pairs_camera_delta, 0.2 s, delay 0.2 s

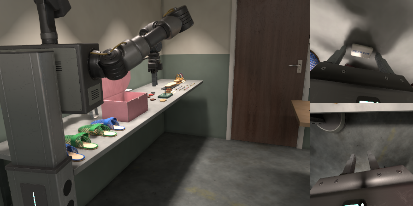R 0 -110 1398, 5 97 24, 19 -24 95, 35. L -429 91 1763, 17 96 23, 9 -25 97, 87. Base. Camera 522, -3 -97 -24

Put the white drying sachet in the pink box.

R: position x=+0 y=+0 z=+0 | L: position x=+0 y=+2 z=+1 rotation rx=+0.1 ry=+0.0 rz=+0.0 grip=-3
